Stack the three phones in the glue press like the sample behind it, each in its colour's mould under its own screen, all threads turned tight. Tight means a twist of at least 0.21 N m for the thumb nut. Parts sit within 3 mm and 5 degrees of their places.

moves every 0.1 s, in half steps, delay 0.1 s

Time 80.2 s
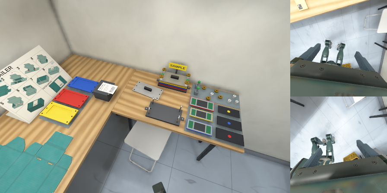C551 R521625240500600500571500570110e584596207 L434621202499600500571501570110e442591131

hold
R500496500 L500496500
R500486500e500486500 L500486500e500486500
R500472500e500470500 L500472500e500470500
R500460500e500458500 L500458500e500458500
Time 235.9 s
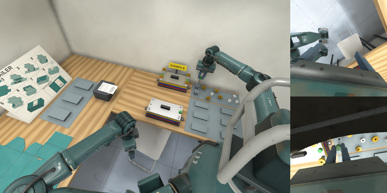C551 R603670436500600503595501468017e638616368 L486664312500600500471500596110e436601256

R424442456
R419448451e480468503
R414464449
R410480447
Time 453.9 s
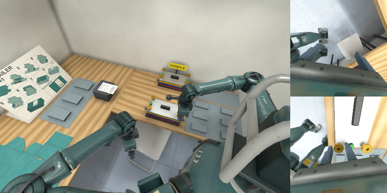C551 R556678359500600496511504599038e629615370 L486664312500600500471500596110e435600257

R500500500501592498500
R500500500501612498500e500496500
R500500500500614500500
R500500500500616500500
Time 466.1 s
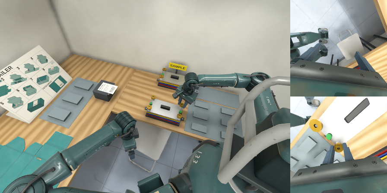C551 R563678379499600498433501575027e636615369 L487664312500600500471500596110e435601257

R500500500500506500511
hold
hold
hold
hold
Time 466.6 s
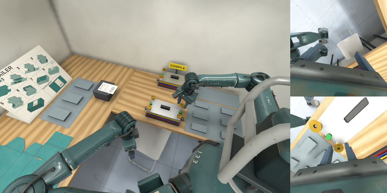C551 R563678379499600498435501576038e636615369 L487664312500600500471500596110e435601257

hold
R500478500500500500522
R504456497
R518444491
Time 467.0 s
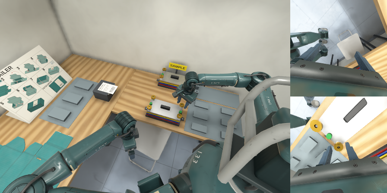C551 R563675379499600498435501576048e636614369 L487664312500600500471500596110e435601257

R534446482
R556448470
R571450463
R578450459
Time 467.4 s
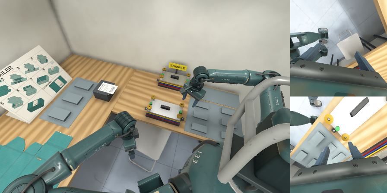C551 R571663374499600498435501576060e643610366 L486664312500600500471500596110e435601257

R574456462
R559464470
R543476477499500497500
R523488487
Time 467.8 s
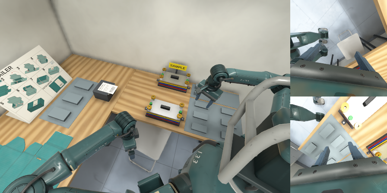C551 R585655367499600498435501576060e657608359 L487664312500600500471500596110e435601257

hold
hold
hold
R500500500
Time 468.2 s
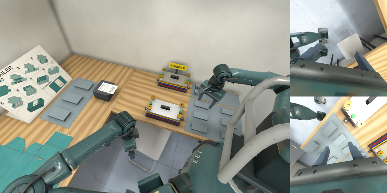C551 R587654366500600498435501576060e660608357 L486664312500600500471500596110e435601257

hold
hold
hold
hold
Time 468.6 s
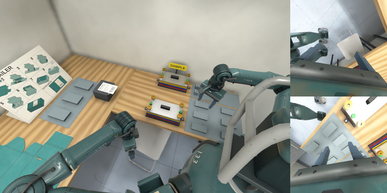C551 R587654366500600498435502576060e660608357 L487664312500600500471500596110e435601257

hold
hold
hold
hold
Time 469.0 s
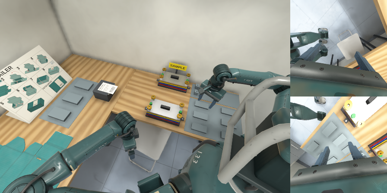C551 R587654366500600498435502576060e660608357 L487664312500600500471500596110e435601257

done
